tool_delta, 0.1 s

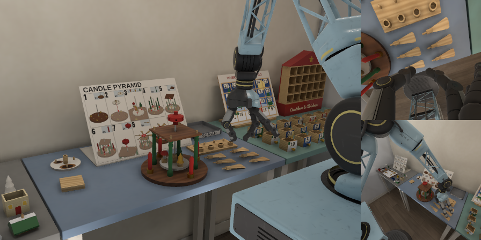R 230 418 1151, 0 100 -1, 98 0 18, 23, tips 0 -25 176, 30 125 157, 0 22 178, -30 125 157. Camera 534, 1 30 95, 100 -3 0

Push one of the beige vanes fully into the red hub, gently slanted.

R502524519500501545501t500500500i500500500m500501500r500500500
